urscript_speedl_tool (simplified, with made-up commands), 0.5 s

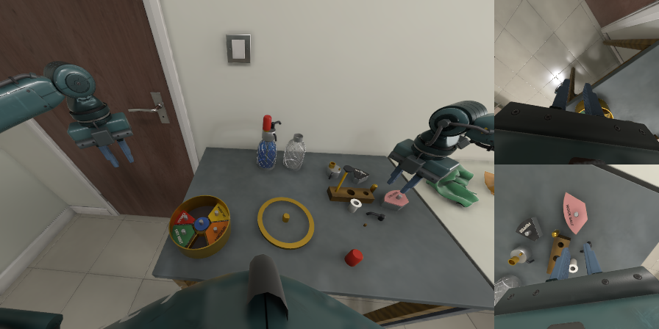R 434 374 327, 5 100 3, 45 0 -90, 26. L -349 315 366, 0 100 0, 85 0 53, 26. Base. Camera 1205, 0 67 74, 100 0 0

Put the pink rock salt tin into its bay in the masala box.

right: speedl(in_tool([0.097, 0.028, 0.064, 0.00, -0.10, -0.01]), a=5)
right: rq_move(194)
left: speedl(in_tool([0.000, 0.000, 0.000, 0.00, 0.00, 0.00]), a=5)
left: rq_move(194)
set_base([0.000, 0.000, 0.000])
